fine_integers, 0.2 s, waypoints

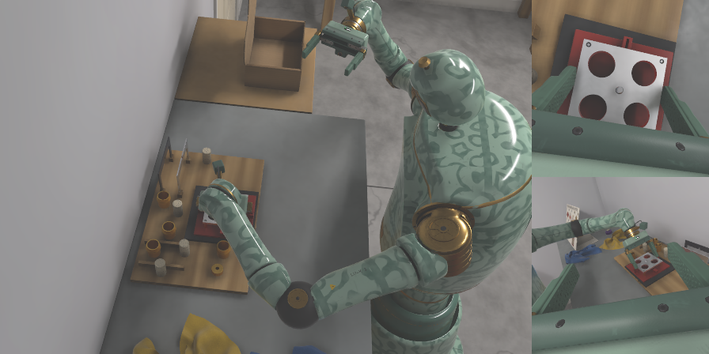R 371 -235 326, 39 91 -12, 92 -39 -1, 110. L 566 62 60, 5 -56 -83, -100 -7 -1, 103. Camera 392 960 1234, 6 -65 -75, -99 -15 6
37091,-23506,32594,-16034,-10475,-14156,11000,56566,6172,6040,19534,-18253,6134,10305

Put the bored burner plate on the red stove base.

37090,-23514,32596,-16032,-10477,-14159,11000,56490,6229,5985,19538,-18268,6139,11000
